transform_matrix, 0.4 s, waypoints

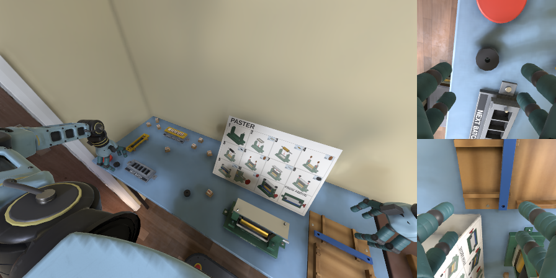R 455 -324 142, 0 24 -97, -100 0 0, 66, tips 19 -41 131, 19 41 131, -19 41 131, -19 -41 131. L 277 654 49, 0 0 -100, 98 20 0, 71, tips 18 44 131, 19 -44 131, -19 -43 131, -19 43 131. Base. Camera 124 40 637, 62 34 -71, 48 -88 0
right matrix: -0.003 -1.000 0.003 0.455 -0.970 0.004 0.244 -0.324 -0.244 -0.002 -0.970 0.142; gripper: 0.066; thumb: 0.019 -0.041 0.131; index: 0.019 0.041 0.131; middle: -0.019 0.041 0.131; ring: -0.019 -0.041 0.131
left matrix: -0.199 0.980 -0.004 0.277 0.980 0.199 0.002 0.654 0.003 -0.003 -1.000 0.049; gripper: 0.071; thumb: 0.018 0.044 0.131; index: 0.019 -0.044 0.131; middle: -0.019 -0.043 0.131; ring: -0.019 0.043 0.131
base: 0.000 0.000 0.000

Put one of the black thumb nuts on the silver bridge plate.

right matrix: -0.003 -1.000 0.004 0.456 -0.970 0.004 0.242 -0.324 -0.242 -0.003 -0.970 0.142; ring: -0.019 -0.042 0.131
left matrix: -0.199 0.980 -0.004 0.278 0.980 0.199 0.002 0.655 0.002 -0.003 -1.000 0.037; gripper: 0.047; thumb: 0.018 0.031 0.131; index: 0.019 -0.032 0.131; middle: -0.019 -0.031 0.131; ring: -0.019 0.031 0.131
